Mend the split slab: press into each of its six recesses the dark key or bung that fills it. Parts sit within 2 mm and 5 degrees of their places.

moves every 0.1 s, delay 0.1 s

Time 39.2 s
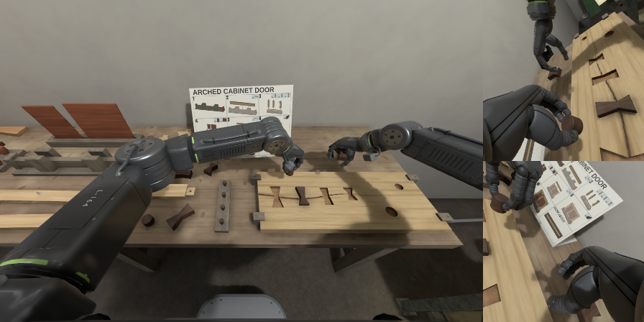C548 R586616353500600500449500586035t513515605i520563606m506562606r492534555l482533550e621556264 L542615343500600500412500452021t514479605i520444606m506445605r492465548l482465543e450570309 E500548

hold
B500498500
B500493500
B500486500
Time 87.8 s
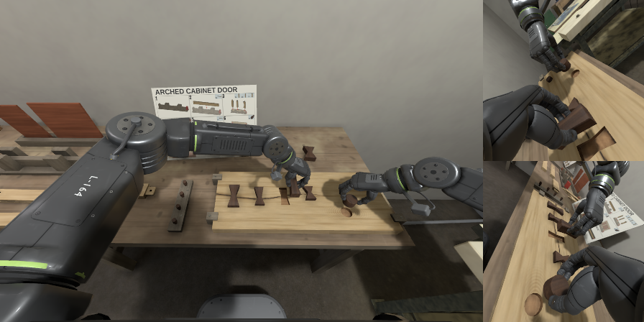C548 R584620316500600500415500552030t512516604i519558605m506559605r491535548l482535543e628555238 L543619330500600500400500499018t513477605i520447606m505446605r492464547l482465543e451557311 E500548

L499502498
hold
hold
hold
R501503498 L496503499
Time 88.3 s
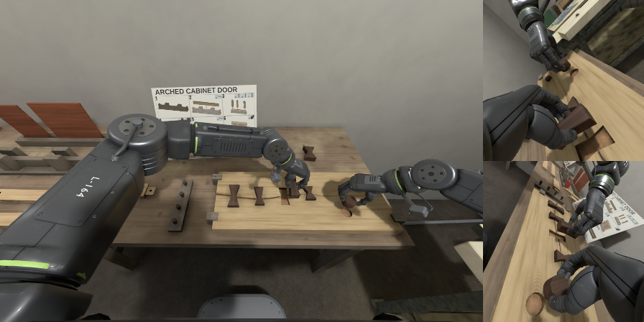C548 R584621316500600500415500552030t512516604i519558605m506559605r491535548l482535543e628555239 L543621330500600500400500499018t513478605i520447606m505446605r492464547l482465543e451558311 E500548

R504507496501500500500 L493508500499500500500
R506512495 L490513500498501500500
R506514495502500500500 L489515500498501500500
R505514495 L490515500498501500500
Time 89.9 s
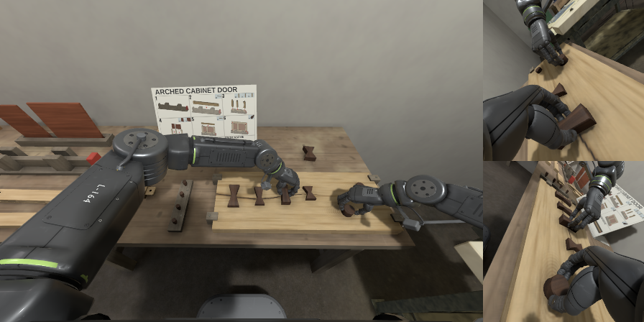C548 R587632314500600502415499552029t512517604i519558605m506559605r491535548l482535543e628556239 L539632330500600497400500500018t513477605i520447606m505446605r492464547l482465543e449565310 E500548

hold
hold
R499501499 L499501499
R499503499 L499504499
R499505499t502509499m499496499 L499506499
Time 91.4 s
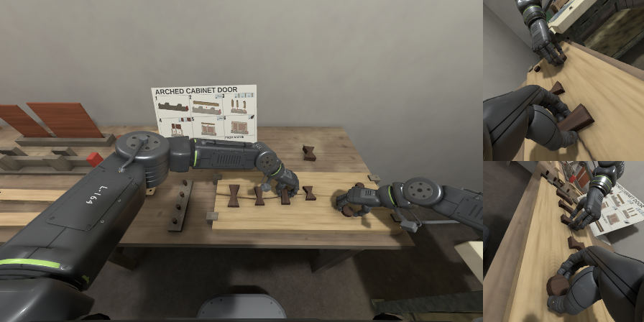C548 R587634314500600502415499552033t513515604i520560605m505561605r491535548l482535543e627557240 L539634330500600497400500500021t513480605i520446606m505445605r492464547l482465543e449567310 E500548

R499483499t500493500i500509500m500509500r500499502l500500501 L499481498t500507500i500490500m500492500r500500501l500502502
R499472498t500495500r501497503l501498503 L497470498t500505500i500491499r500503503l500501502
R499460497r500499505l500498504 L490458495r500502505l500502504e485472503
R499451495499500500500l500499502 L480452490e474466502
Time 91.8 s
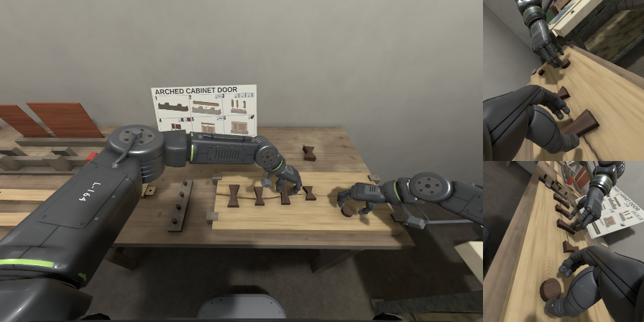C548 R587627313501600502415499552046t513509604i520568605m505569605r492533550l482534545e628555238 L538627330500600497400500500035t513485605i520437606m505438605r492466549l482466545e448563310 E500548

R499449493r500500502l500500501 L467455484501500500500e462466500
R499451493i500501500r500500502l500500501e500493492 L456463479r500500502l501500501e453470495
R499460494499500501500 L448472475r500500503l501500503e448475490
R499470495r500500502l500500501 L445479474500501500500r500500502l500500501
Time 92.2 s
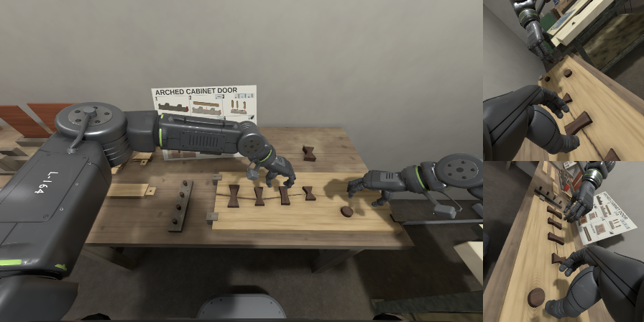C548 R587610312501600501415500552048t513509604i520570605m505570605r492533553l482533547e628552232 L526612325500600499400500500037t512486605i520436605m505437605r492467553l482467547e435551311 E500548

R499483496r500500502l501500501 L446482474l500500501
R499492498l501500501 L450484476500500501500r500500501l500500501
Rl501500501 L458488479500500501500
Rl500500501 L468491484
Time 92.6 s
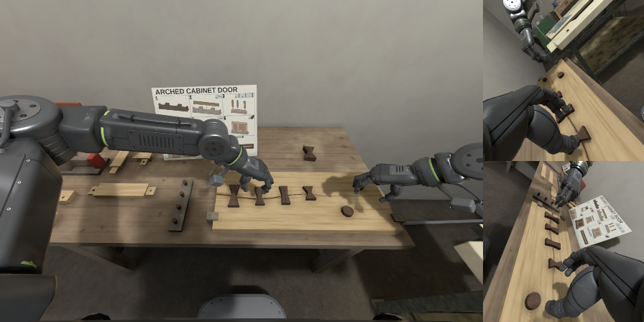C548 R587604311500600500415500552049t513509604i520570605m505570605r492534555l482533548e628551230 L507605316500600500400500500037t512486605i520436605m505437605r492467555l482467549e415545304 E500548

Rl500500501 L481495491
Rl500500501 L492498496e493497496
Le501497500
hold
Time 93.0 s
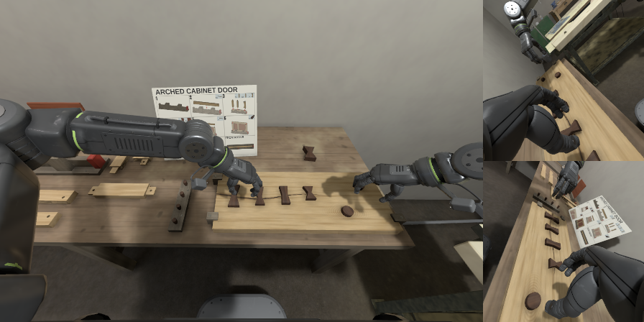C548 R588604311500600500415500552049t513509604i520570605m505570605r492534555l482533549e628551230 L501604313500600500400500500037t512486605i520436605m505437605r492467556l482467550e407544300 E500548

hold
hold
hold
hold
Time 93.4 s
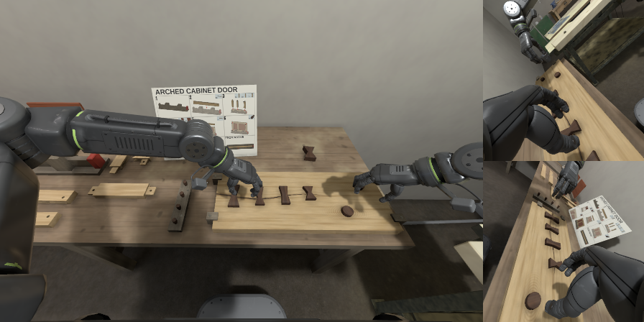C548 R587604311500600500415500552049t513509604i520570605m505570605r492534555l482533550e628551230 L501604313500600500400500500037t512486605i520436605m505437605r492467556l482467550e407543300 E500548

hold
hold
hold
hold
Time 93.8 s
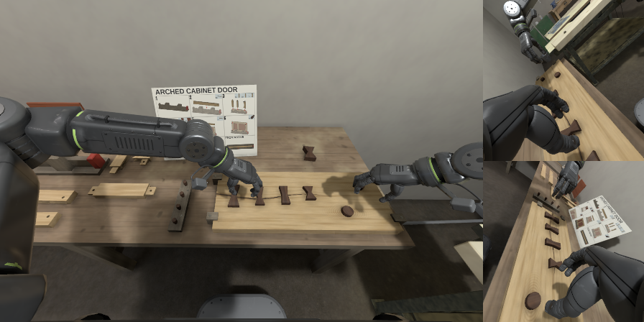C548 R587604311500600500415500552049t513509604i520570605m505570605r492534555l482533550e628551230 L501604313500600499400500500037t512486605i520436605m505437605r492467556l482467550e407543300 E500548

done
